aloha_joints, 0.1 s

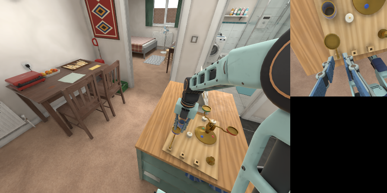R joints -23 14 -2 117 2 51 23, 400 142 993, -3 0 -100, -7 -100 0, 26. Torso joints 360. Base. Camera -3 171 1507, 71 33 -63, 42 -91 0
[-0.395, 0.242, -0.041, 2.044, 0.027, 0.888, 0.405, 0.19, 0.360, 0.000, 0.000, 0.000]

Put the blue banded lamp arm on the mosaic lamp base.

[-0.417, 0.307, -0.029, 2.107, 0.040, 0.767, 0.460, 0.19, 0.360, 0.000, 0.000, 0.000]
